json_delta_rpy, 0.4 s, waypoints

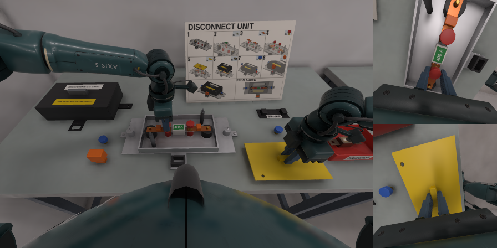R 330 -303 38, 0 0 -100, -100 -2 0, 13. L 443 66 58, 0 2 -100, -100 -7 0, 26. Base. Head 0 50. Camera 106 0 459, 64 0 -77, 0 -100 0

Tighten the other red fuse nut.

{"right": {"position": {"x": 0.2, "y": -0.1, "z": 0.6}, "grip": 0.00}, "left": {"rotation": {"roll": -0.2, "pitch": 0.5, "yaw": -30.4}, "grip": 0.15}}
